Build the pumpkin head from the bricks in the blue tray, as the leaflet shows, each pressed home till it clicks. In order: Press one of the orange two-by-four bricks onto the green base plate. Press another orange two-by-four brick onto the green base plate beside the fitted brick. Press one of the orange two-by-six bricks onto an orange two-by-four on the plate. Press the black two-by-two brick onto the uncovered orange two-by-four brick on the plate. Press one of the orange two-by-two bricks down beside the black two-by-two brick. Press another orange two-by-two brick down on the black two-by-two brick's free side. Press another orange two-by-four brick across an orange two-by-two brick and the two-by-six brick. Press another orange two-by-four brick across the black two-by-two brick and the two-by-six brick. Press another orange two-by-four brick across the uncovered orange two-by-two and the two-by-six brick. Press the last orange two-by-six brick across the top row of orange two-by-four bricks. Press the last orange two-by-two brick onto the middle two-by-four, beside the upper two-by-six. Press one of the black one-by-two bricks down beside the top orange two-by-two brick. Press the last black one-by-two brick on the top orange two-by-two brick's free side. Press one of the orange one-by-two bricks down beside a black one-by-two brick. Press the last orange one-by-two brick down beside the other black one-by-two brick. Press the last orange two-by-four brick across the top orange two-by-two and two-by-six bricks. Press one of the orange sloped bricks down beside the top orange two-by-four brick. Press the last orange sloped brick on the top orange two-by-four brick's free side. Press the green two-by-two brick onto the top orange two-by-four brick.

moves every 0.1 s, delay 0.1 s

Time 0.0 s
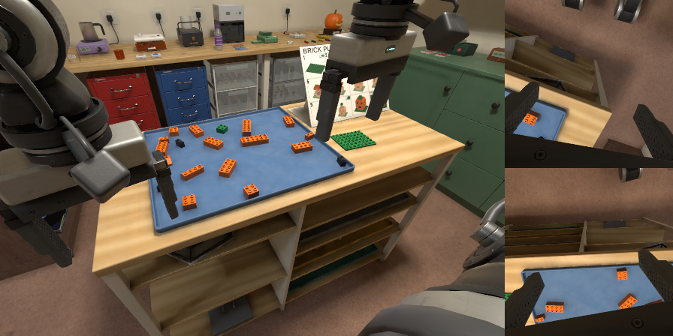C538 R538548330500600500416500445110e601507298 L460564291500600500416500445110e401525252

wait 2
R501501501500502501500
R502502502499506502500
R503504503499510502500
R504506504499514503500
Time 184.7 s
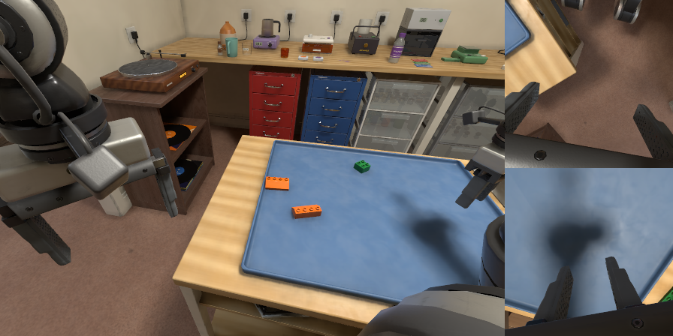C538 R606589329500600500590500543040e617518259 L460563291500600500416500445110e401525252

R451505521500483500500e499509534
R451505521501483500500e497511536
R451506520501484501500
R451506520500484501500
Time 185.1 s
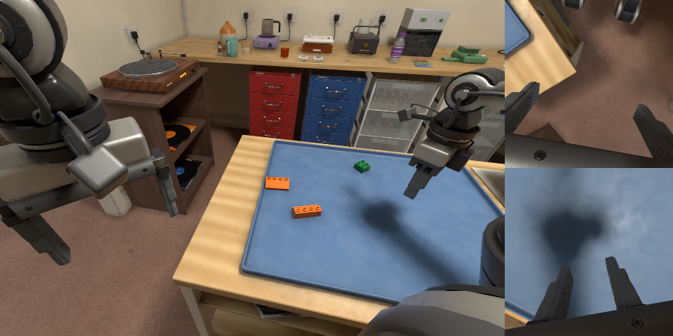C538 R584591339500600500577500564040e616522273 L460563291500600500416500445110e401525252

R450505521500484500500
R451505521500484500500
R451505520500483500500
R451505521500483500500
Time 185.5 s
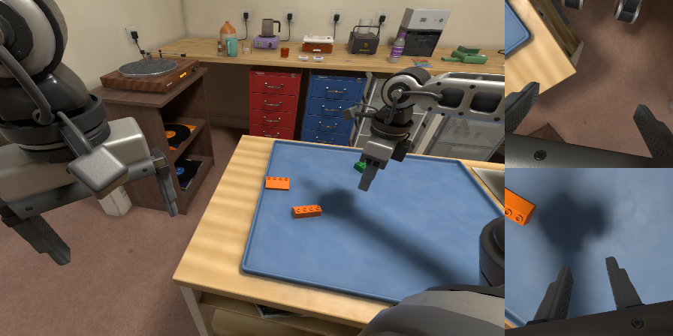C538 R563594348500600499559501581040e611529292 L460563291500600500416500445110e401525252

R451505521501484501500
R451505521501484501500
R451505520500484500500
R450506520500483500500e461517534
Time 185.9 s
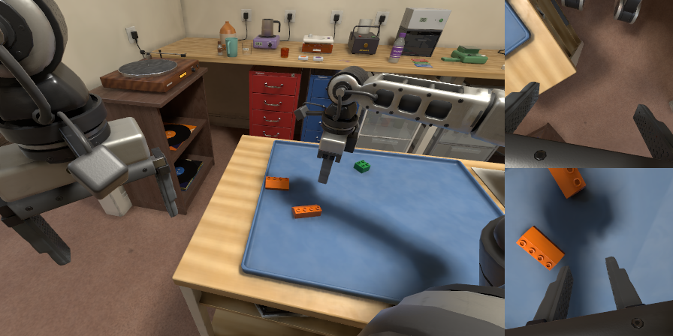C538 R541596357499600500536501593040e599540310 L460563291500600500416500445110e401525252

R451507520501484500500
R456508519501486500500
R464511515500488500500
R479513509500492501500
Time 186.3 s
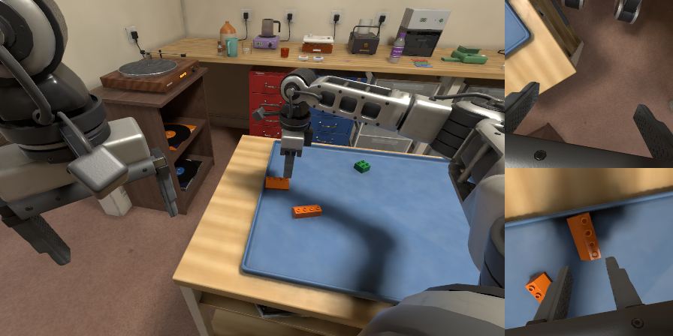C538 R521599365500600499514501599040e582547323 L460563291500600500416500445110e401525252

R492513503
R499508501
R499503500
hold
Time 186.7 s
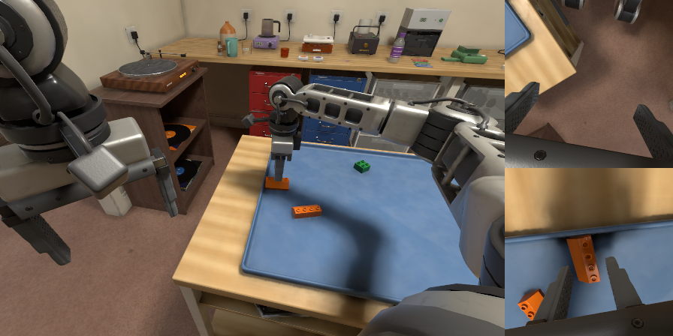C538 R517603367499600499509501600040e576550325 L460563291500600500416500445110e401525252

hold
R501504500501500499482
R501508501
R501510501
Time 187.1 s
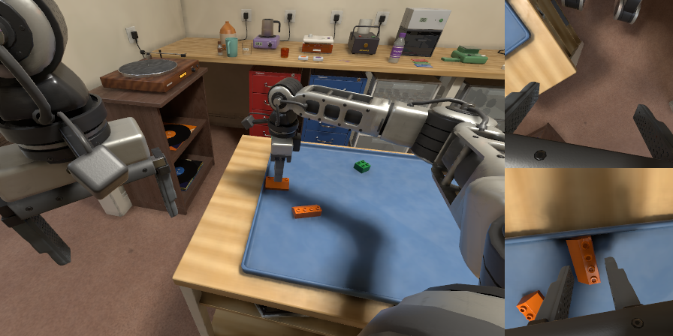C538 R517605367500600500509500600023e576550325 L460563291500600500416500445110e401525252

R501509500
R500506500500501499500
R500502500
hold
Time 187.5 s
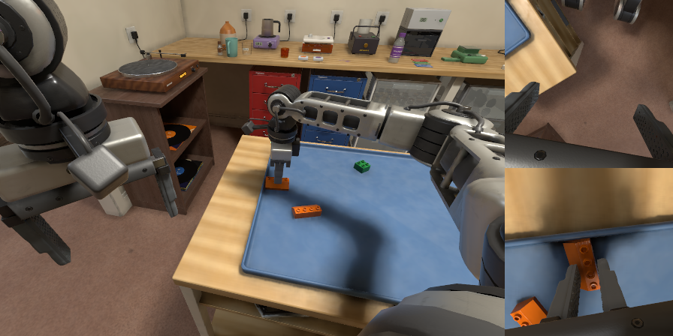C538 R517608367501600500510500599022e576551325 L460563291500600500416500445110e401525252

hold
hold
hold
R500500500500500500479
hold
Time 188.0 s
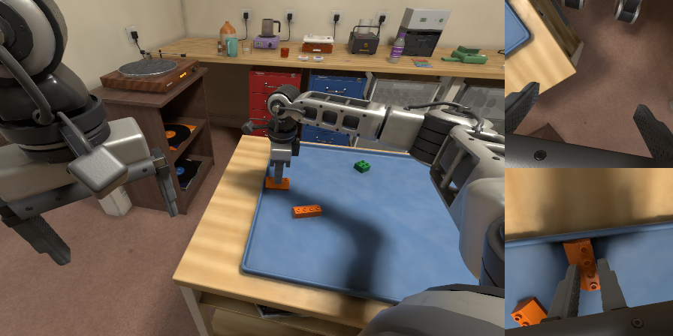C538 R517608367501600500510500599022e576551325 L460563291500600500416500445110e401525252

hold
hold
R500495500
R500486500
R506479498500502500500
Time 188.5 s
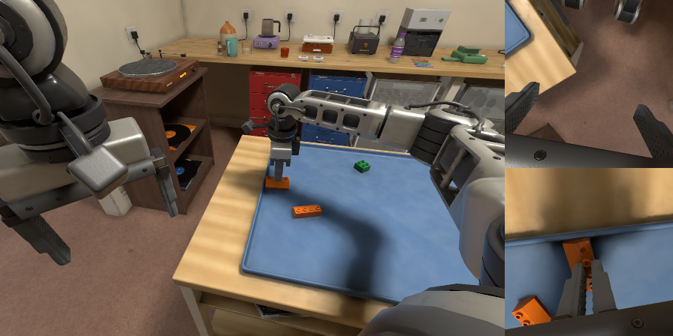C538 R517606367501600500510500599009e576551325 L460563291500600500416500445110e401525252

R515478494500505500500
R527481488500509501500
R540485483500513500500
R549489480499516500500
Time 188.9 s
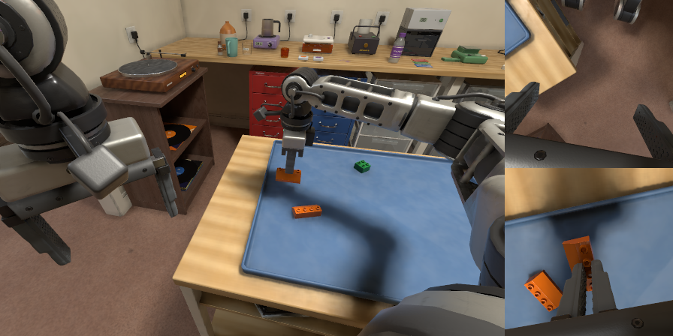C538 R526597363500600501520499598009e583547323 L460563291500600500416500445110e401525252

R551492479499518500500
R550493479500518500500
R550493479500517500500
R551493479499517500500
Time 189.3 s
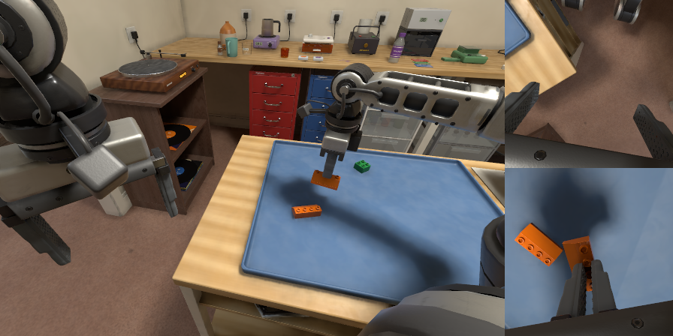C538 R548594354500600501545499589009e600539308 L460563291500600500416500445110e401525252

R551493478499518500500
R550492479500518500500e522478455
R550492479500517500500e517482456
R551493479500517500500
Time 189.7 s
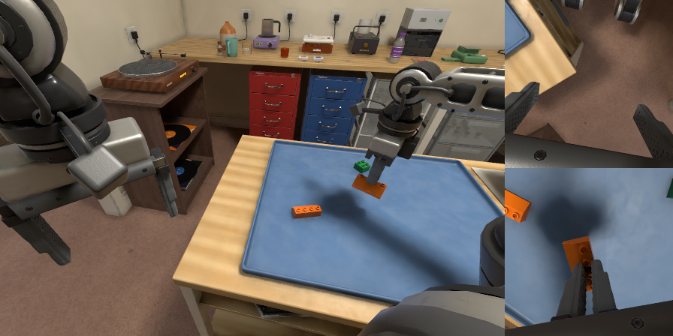C538 R570590345500600501568500574009e612528289 L460563291500600500416500445110e401525252

R551493479500517500500
R551492479499517500500
R551492479499517500500
R550493479500518500500e502494464
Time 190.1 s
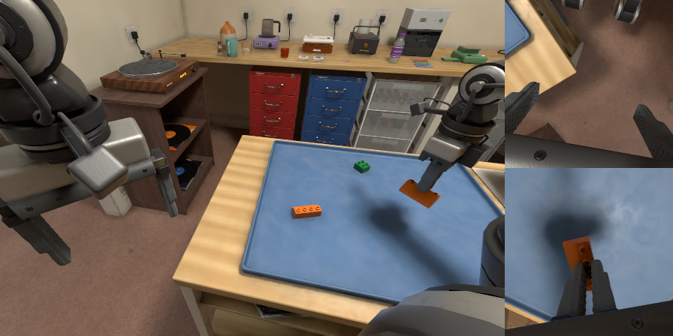C538 R593587335499600500584501554009e617521270 L460563291500600500416500445110e401525252

R550493479500518499500
R551493479500517499500
R551493479500517500500
R550492479500517500500
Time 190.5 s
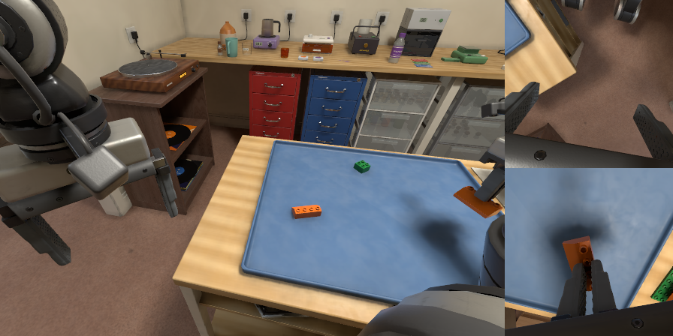C538 R615584326500600500596500529009e617518256 L460563291500600500416500445110e401525252

R550492480500517500500e498499485
R550493479499517500500e499502489
R551493479499518499500
R551493479500518499500
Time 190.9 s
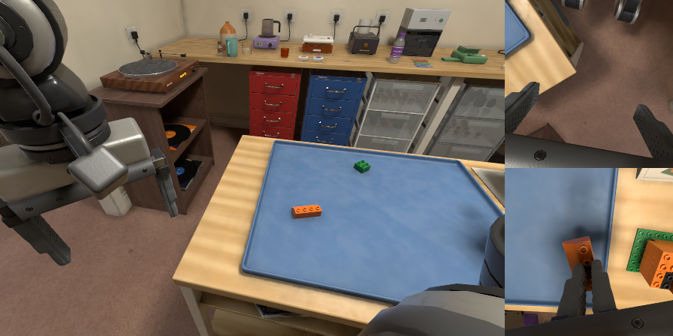C538 R637581317499600500600501503009e616517249 L460563291500600500416500445110e401525252

R551493479500517499500
R548496481500516500500
R542500483500514500500
R529504488500510499500
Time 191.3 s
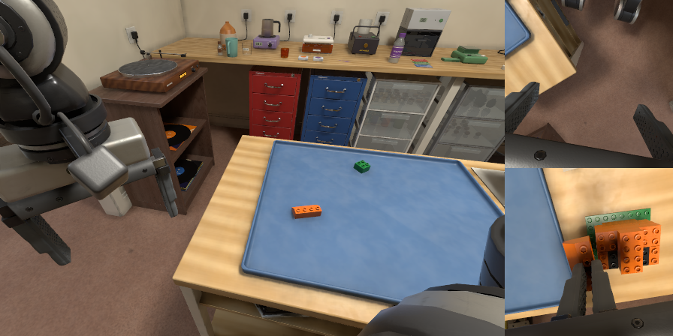C538 R659578308499600501597501478009e616518249 L460563291500600500416500445110e401525252

R515509494500505499500
R505510499
hold
hold
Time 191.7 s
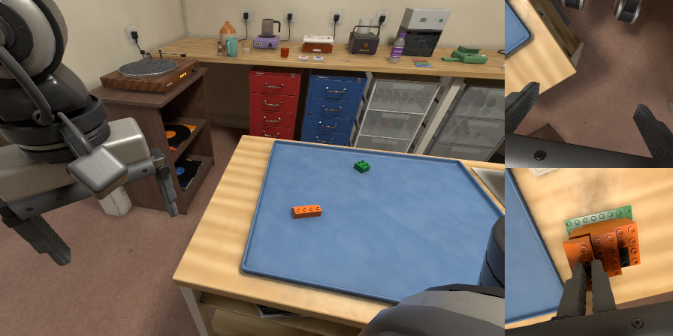C538 R665582305499600501596501471009e617520251 L460563291500600500416500445110e401525252

hold
R499500498499501500500
R498500496
R498502497
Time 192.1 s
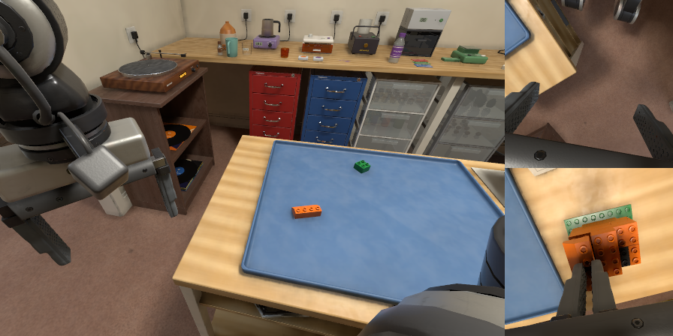C538 R664582305500600500595500470009e617520251 L460563291500600500416500445110e401525252

R500506499499500500500e501505500
R501510500e502509501
R501511500e501507500
R501509500
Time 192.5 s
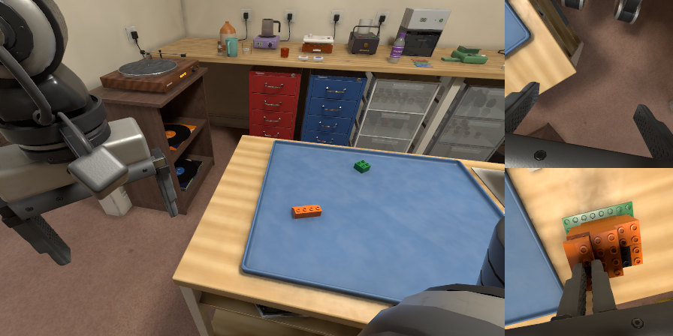C538 R664585304499600499595500470009e617522251 L460563291500600500416500445110e401525252

R500507500
R500505500
R500503500
R500503500
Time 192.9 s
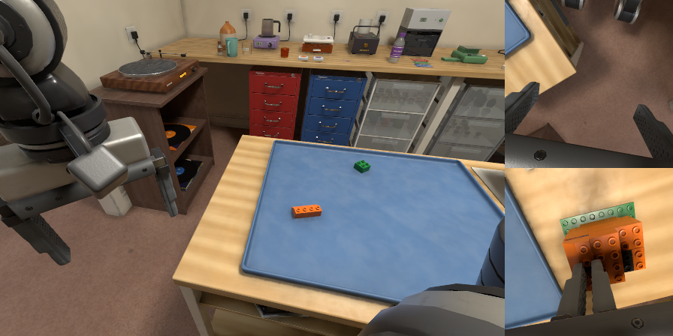C538 R665587304500600499595500470009e617523251 L460563291500600500416500445110e401525252

R500505500
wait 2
R500503500
R500502500
hold
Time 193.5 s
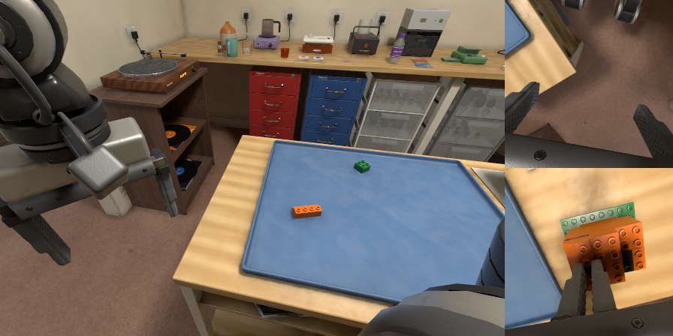C538 R665588304500600499595500470009e618523251 L460563291500600500416500445110e402525253

hold
R500499500
R500498500
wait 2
R500501500
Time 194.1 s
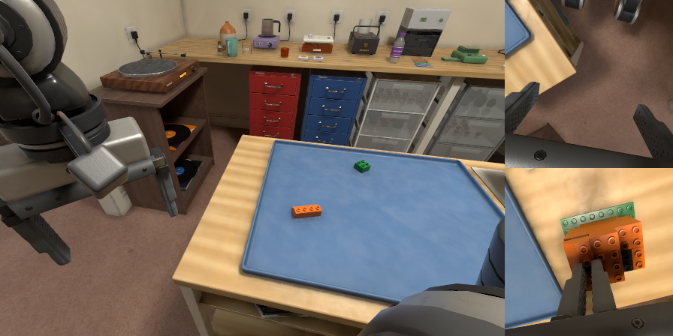C538 R664587304500600499595500470009e617523251 L460563291500600500416500445110e401525252

R500503500
R500504500
R500505500
hold
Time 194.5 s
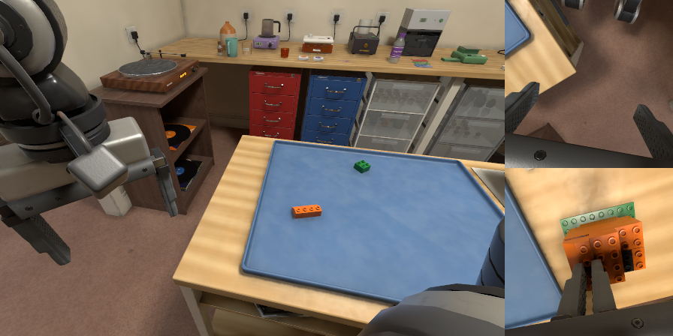C538 R665588304500600499595500470009e618523251 L460563291500600500416500445110e402525253

hold
R500503501
R500502501
R500501501
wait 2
